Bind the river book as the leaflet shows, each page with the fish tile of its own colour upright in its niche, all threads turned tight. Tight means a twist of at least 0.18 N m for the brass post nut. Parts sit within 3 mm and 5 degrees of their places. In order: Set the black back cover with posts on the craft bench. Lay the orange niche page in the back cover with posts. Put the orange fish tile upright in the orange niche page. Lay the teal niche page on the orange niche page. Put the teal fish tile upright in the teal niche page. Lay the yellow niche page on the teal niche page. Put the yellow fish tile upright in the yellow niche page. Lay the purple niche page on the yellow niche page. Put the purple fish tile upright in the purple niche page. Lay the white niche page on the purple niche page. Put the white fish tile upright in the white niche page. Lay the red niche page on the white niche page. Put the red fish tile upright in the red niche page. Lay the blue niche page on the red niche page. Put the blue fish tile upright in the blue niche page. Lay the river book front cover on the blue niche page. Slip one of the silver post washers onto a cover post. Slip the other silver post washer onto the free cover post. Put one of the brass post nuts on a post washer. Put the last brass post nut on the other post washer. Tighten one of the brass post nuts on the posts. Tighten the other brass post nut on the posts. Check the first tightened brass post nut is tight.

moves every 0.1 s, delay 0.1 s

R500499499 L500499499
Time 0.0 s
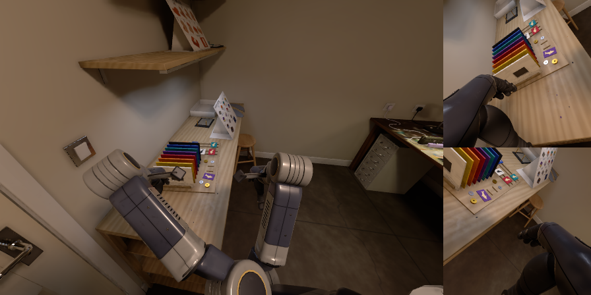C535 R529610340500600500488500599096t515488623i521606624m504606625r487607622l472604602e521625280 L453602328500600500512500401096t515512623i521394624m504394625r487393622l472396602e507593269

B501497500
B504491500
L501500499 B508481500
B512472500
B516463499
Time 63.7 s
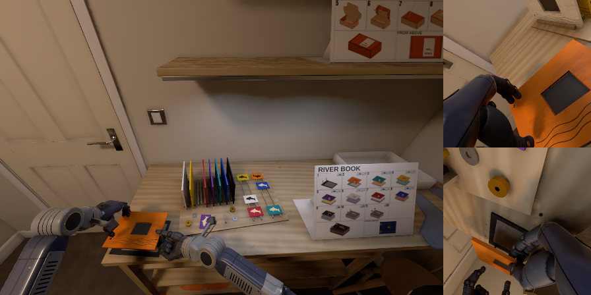C535 R441652324408480532480598506001t516541623i523557624m506557624r490543556l478541551e557639263 L405646329490599501494500400063t515492624i524414626m506414625r490460566l478461560e403627233

R500506499500501498500 L504513499e507505496
R500505498500500496500 L501512498
R501502499500500494500m500492496 L500511498
R500499500500500493500 L500515499
R499499501500500492500t502514494i499491497m500493497 L499518499
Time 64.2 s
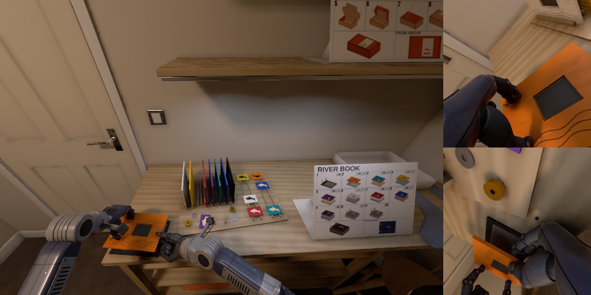C535 R440654325406489533490599506001t516542623i523558625m506558624r490543556l478541551e555638265 L406653329489599500495500400064t515492624i524414626m506414625r490460566l478461560e406629231

R499500500500500489500t500505498i500497499m500498499e491498508 L500507500
R500499499499500487500t499500500i500501500m499501501 L501501499
R501499498499500486500t500499499i500503500m499503500e487496511 L501503498
R502499500500500485500t500498499i500504500m499504500e484496511 L501507499
R501500499499500485500m500503500 L501509499
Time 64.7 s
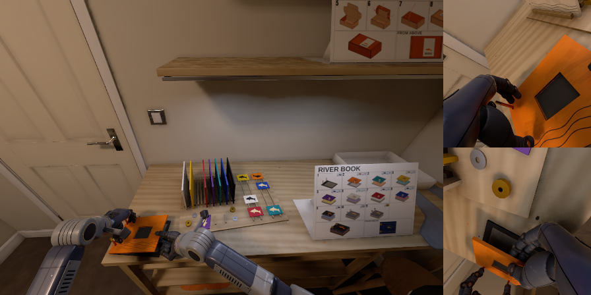C535 R440656324406513532515599505006t516540622i524561625m505561625r490543556l478541551e550637270 L406657329490599501495500400063t515492624i524414626m506414625r490460566l478461560e409631230

R500500500499501485500t500498500e482494514 L501508499
R500501500499500485500i499501500 L501504500
R501501499499500486500e481494510
R506501499500500488500i499499500e485497501 L501501499
R512503498500500490500e492500496
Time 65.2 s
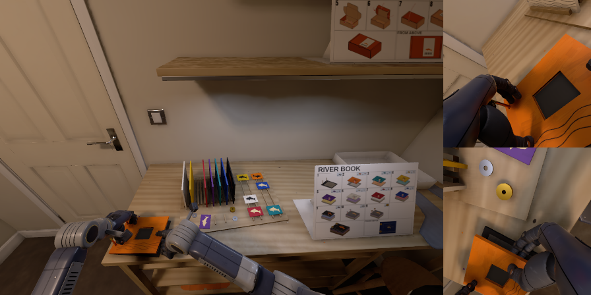C535 R441657324413538532541591503010t516538622i523564625m506563625r490543556l478541551e541634275 L406659329490599501495501400063t515492624i524414626m506414625r490460566l478461560e410631229

R513502499e499502495
R511500498i500498499m500499500 L501496499
R516499498i500498500 L501481499
R521498498t500499501i501497500 L501466499
R521490498500500503500t500496501i501499500r500499502l500499501 L501460499e477485512
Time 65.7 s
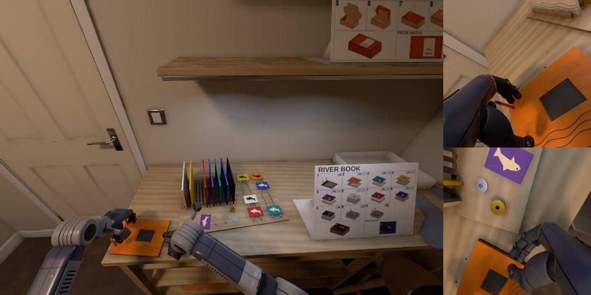C535 R450658324415541532545589503009t516538623i523561625m506562625r490543556l478541551e544636270 L406652329489599501495500400063t515492624i524414626m506414625r490460566l478461560e407629231

R517481499500500507500t499495501i501500500m501501500r500498506l501498505 L501462499
R510486499t499495501i500502500r500498505l501499504 L501476499
R504495499501500502500r500497505l501499506
Rr500498503
Rr500499503l500499504
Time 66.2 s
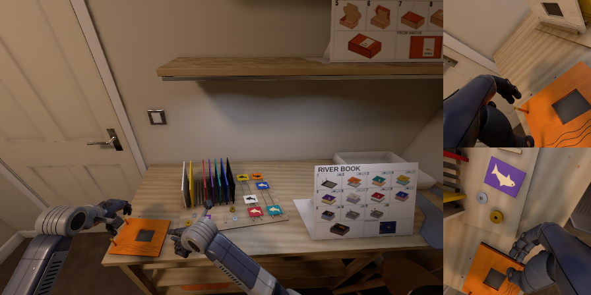C535 R454653324412536533539592504015t515532624i523562625m507563625r490539563l479539557e547638266 L406642329490599501495500400063t515492624i524414626m506414625r490460566l478461560e401625234

R502496500500499499500t500495500i500505500m500504500l500500502 L500499499
R512479506502495496500t500486500i500513500m500513500r500500502 L496499500500503500500
R522461512505490493500t500485500i500514500m500514500r500501501 L490498500499507499500
R526454514506488492500r500501501 L488498500499508499500
R527453514506487491500r500501501 L488497501500508499500
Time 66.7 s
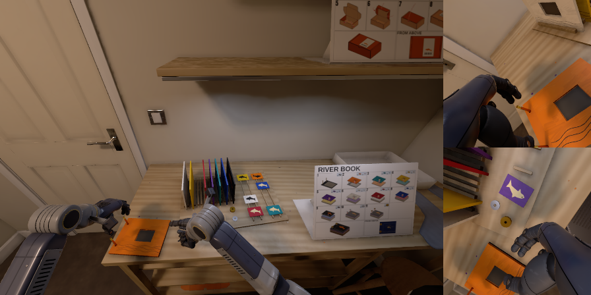C535 R461639328412542524546588514043t515518624i523576625m507576625r490540565l479539559e546635274 L402641329491600500487499401063t515492624i524414626m506414625r490460566l478461560e398623234

R528455515506486491500e502483535 L488497501500508498500
R530460516507486491500e505481535 L488497500500508499500
R531468517507486490500 L489498500500508499500
R530475517507485490500 L488498500500508499500
R530482517507485490500 L488498500499508499500
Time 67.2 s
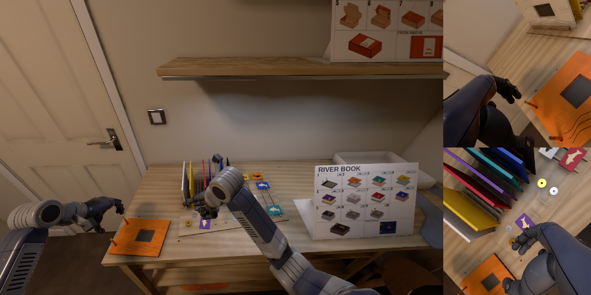C535 R477620336417555507553575538046t515516624i523577625m507577625r490540566l479539559e549626290 L395640330493600501472500404063t515492624i524414626m506414625r490460566l478461560e394619234

R530488517507486490500 L488497500499507499500
R529492517507486490500 L488497501500507498500
R529496517507486490500 L489497501500508498500e491489504
R530498518507486490500 L489498500500508499500
R530498519507486490500 L488498500500508499500
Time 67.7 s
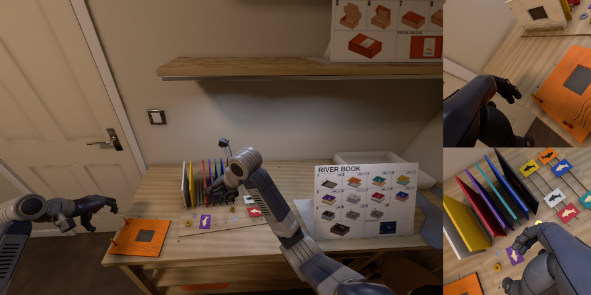C535 R494617346429570494553558562046t515516624i523577625m507577625r490540566l479539559e557621296 L388640331496600501458500409063t515492624i524414626m506414625r490460566l478461560e390614237

R529498519507486490500e520489509 L488497500499508499500
R528498520507485490500 L488497501499508499500
R529498521507486490500 L488497501500508499500
R529498522507486490500 L488498500500508499500
R529499522507486490500 L488498500500508499500
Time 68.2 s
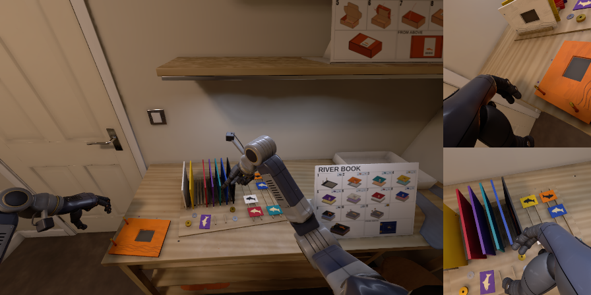C535 R510617358447584487542540582046t515516624i523577625m507577625r490540566l479539559e567615300 L381638331499600501444500417063t515492624i524414626m506414625r490460566l478461560e386609241

R529499523507486490500 L490497500500507499500
R529500524507486490500 L494498500
R528502525507486490500 L499498500500501500500
R528506527507486490500e515489502 L501499499
R529510529508486490500e515491500
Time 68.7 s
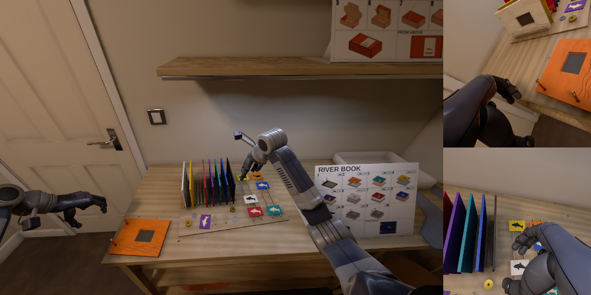C535 R526618372468594486523522595046t515516624i523577625m507577625r490540566l479539559e575609302 L378638332500600500439500421063t515492624i524414626m506414625r490460566l478461560e385606243

R528516531508486491500
R526522534507486491500
R524528535507487491500
R522533534506488492500
R521535533506489493500
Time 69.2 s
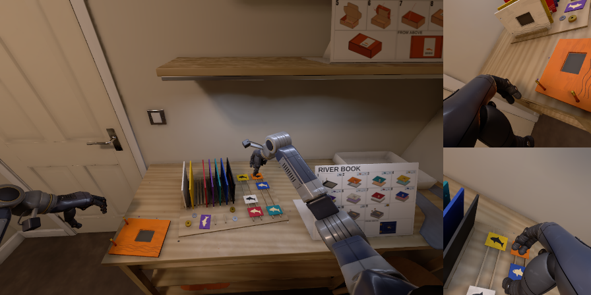C535 R540632391487599491500509600046t515516624i523577625m507577625r490540566l479539559e578606302 L378638332500600500439500421063t515492624i524414626m506414625r490460566l478461560e385606243

R520535533506490493500
R519535533506490493500
R517533531506491493500
R511521518505494496500
R503507505
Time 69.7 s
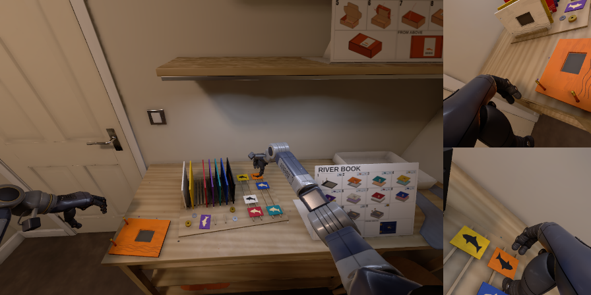C535 R550649408500600499484501599046t515516624i523577625m507577625r490540566l479539559e574603306 L378638331500600500439500421063t515492624i524414626m506414625r490460566l478461560e385606243

R499500499501500500500
hold
R499502499
R499516504
R500528508
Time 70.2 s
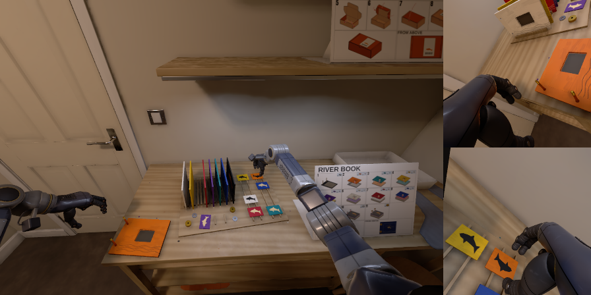C535 R550652409500600500484500599046t515516624i523577625m507577625r490540566l479539559e572603307 L378638332500600500439500421063t515492624i524414626m506414625r490460566l478461560e385607243

R500524506500501500500
R500514501
R501505499
hold
hold
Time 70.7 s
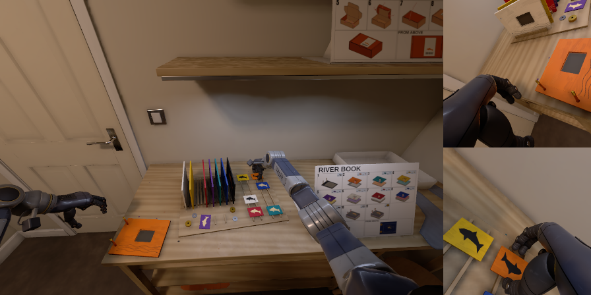C535 R550660411500600500484500599046t515516624i523577625m507577625r490540566l479539559e568603309 L378638331500600500439500421063t515492624i524414626m506414625r490460566l478461560e385607243

Rt500504500i500497500m500496500
Rt500505500i500496500m500495500
Rt500505500m500495500
Rt500504500i500496500m500495500
Rt500499500m499500500
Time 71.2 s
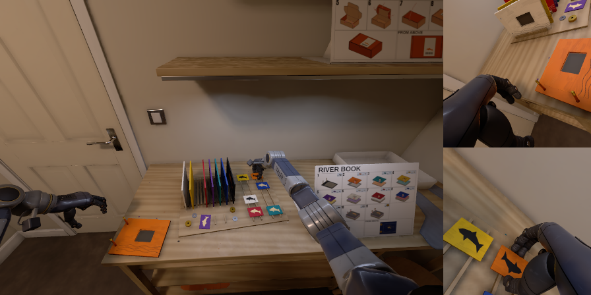C535 R550660411500600500484500599038t515520624i523573625m507573625r490540566l479539559e568603308 L378638331500600500439500421063t515492624i524414626m506414625r490460566l478461560e385607243

Ri500496501m500501500
hold
Rt500502500i500501500m500499500
Rt501507499i500499499m500496499r500500499
Rt501508499m500495499r500500497l500500498
Rt501508499i500497500
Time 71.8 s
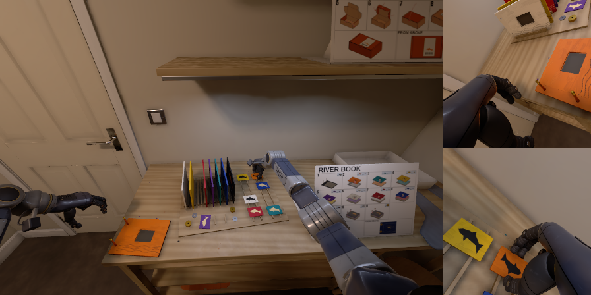C535 R550660411500600500484500599035t515521624i524571625m506572625r490540565l479539559e568603309 L378638331500600500439500421063t515492624i524414626m506414625r490460566l478461560e385607243

Rr500500497l501500497
Rt500505499i500497499m500496499r500500497
Rt500507499l501501498
Rt500508499i500497499m500495499r500500497l500500498
R500500498l500500498
R500495498r500501497l500500498
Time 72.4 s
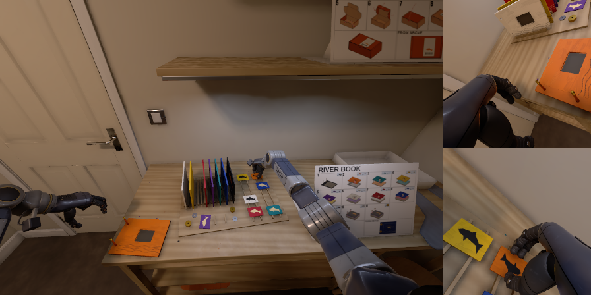C535 R550659411500600500484500599030t515525624i524568624m507570625r490540560l479540555e568603309 L378638332500600500439500421063t515492624i524414626m506414625r490460566l478461560e385607243

R499487497500499500500t501508498l500501498
R493475489501497500500e513502495
R485467479500495500500i499498500r499501498l500501498e518506490
R480464472500494501500e516508490
R477462469500493501500
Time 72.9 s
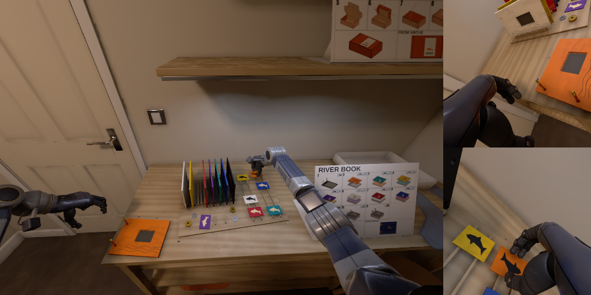C535 R545648405500600500479500598029t515525624i523568625m507571625r490541557l478541552e576605304 L378638331500600500439500421063t515492624i524414626m506414625r490460566l478461560e384607243

R476462468499492500500r500502499l500501499
R476462468499492500500
R475463468499492500500
R473465468499491500500
R469469467499490500500
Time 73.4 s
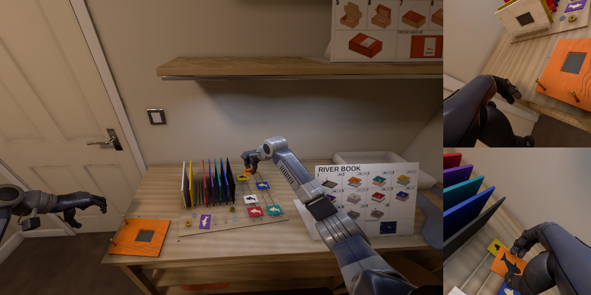C535 R532628388500600501465500594029t515525624i523568625m507571625r490543556l478542551e579607302 L378638332500600500439500421063t515492624i524414626m506414625r490460566l478461560e385606243

R465474467499489501500e497494505
R461480467499488501500
R459486467500487500500
R457493469500486500500
R455497470499486500500
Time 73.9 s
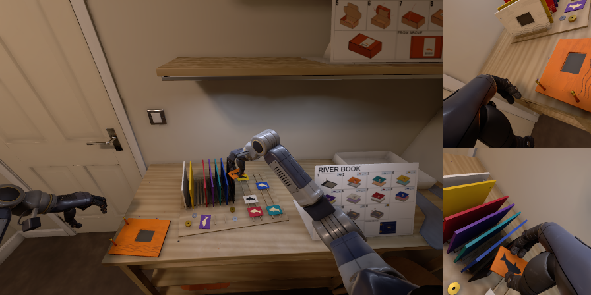C535 R511617370500600501445499584029t515525624i523568625m507571625r490543556l478542551e575606304 L378638332500600500439500421063t515492624i524414626m506414625r490460566l478461560e385606243

R455499470499486500500e484498507
R455499470500486501500
R455499471500486501500
R455500471500486500500
R455499472500486500500
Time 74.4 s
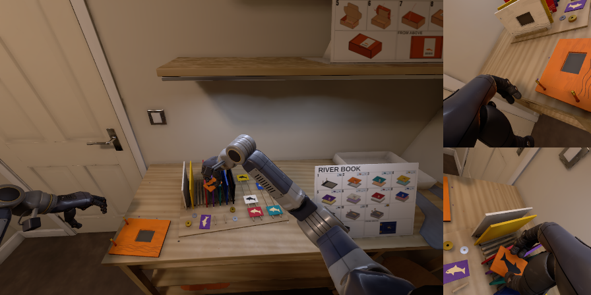C535 R485617354500600500425500566029t515525624i523568625m507571625r490543556l478542551e564605308 L378638332500600500439500421063t515492624i524414626m506414625r490460566l478461560e385607243

R455499473500485501500e475493508
R455500473500485501500e474492508
R455502473500486500500e471493506
R454507474500486500500e469495503
R455513477500486501500e470498500
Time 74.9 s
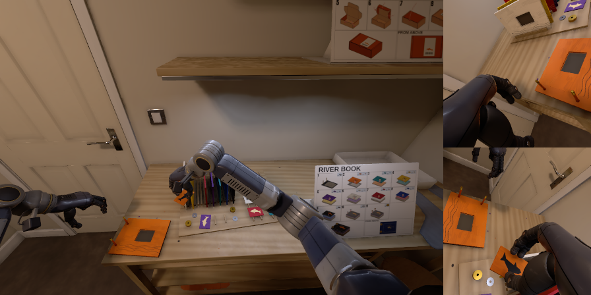C535 R460618339501600500410501543029t515525624i523568625m507571625r490543556l478542551e548601311 L378638332500600500439500421063t515492624i524414626m506414625r490460566l478461560e385606243

R458522481500487501500
R461530485500488501500
R466537488500489501500
R469541491500491501500
R471544493500491501500
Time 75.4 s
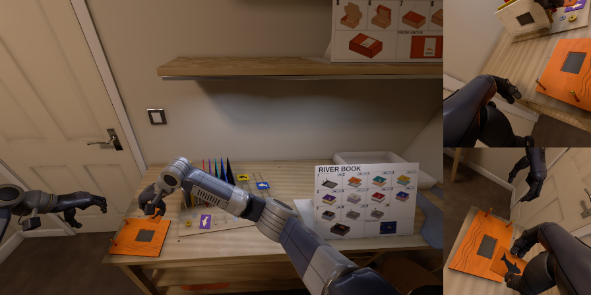C535 R438633331501600500402501521029t515525624i523568625m507571625r490543556l478542551e534604308 L378638332500600500439500421063t515492624i524414626m506414625r490460566l478461560e385606243

R473545495501491501500
R473545495501492501500
R475541495500493501500
R485525497500496501500
R497508499501499501500
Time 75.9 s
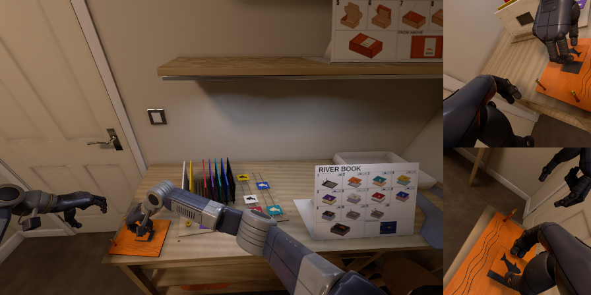C535 R422657328501600499400501505029t515525624i523568625m507571625r490543556l478542551e520605301 L378638332500600500439500421063t515492624i524414626m506414625r490460566l478461560e385606243

R502500500
hold
R502500500
R502502500500500501500
R502504500500501502500e503500501
